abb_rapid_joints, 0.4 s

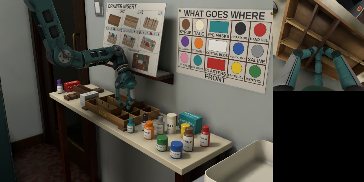R joints -12 8 83 -41 -90 -93, 438 -4 870, 0 -3 -100, -24 97 -3, 0, tips 0 -12 153, 6 3 151, -6 3 151. Torso joints 826. Base. Camera -54 -1131 1335, 41 86 -31, 90 -44 -1
MoveAbsJ [-11.6,8.4,82.9,-41.4,-89.6,-92.9], vmax, fine, tool0;
g_MoveTo 0.4;
Set_thumb [0.0,-12.2,152.6];
Set_index [5.8,3.3,151.3];
Set_middle [-5.7,3.3,151.1];
Set_torso [825.7];
Set_base [0.0,0.0,0.0];

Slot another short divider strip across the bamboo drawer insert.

MoveAbsJ [-11.6,8.6,81.4,-41.4,-88.4,-91.9], vmax, fine, tool0;
g_MoveTo 17.0;
Set_thumb [0.0,12.8,137.6];
Set_index [-15.2,-11.7,134.3];
Set_middle [15.3,-11.7,134.1];
Set_base [-0.1,0.0,0.0];
